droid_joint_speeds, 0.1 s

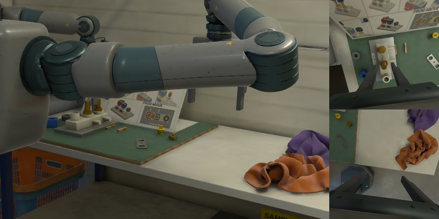R joints 116 78 -91 124 -72 107 -131, 417 -434 220, 0 0 -100, 0 -100 0, 128. L joints 101 32 -97 103 -82 87 -109, 591 133 115, 0 0 -100, 1 -100 0, 52. Torso joints 546. Base. Camera -775 -967 495, 84 49 -23, 51 -86 4

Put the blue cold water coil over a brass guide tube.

[0.00, 0.00, 0.00, 0.00, 0.00, 0.00, 0.00, 0.00, 0.14, 0.12, 0.00, 0.10, 0.12, 0.06, 0.74, 0.50, 0.001, 0.000, 0.000, 0.00]
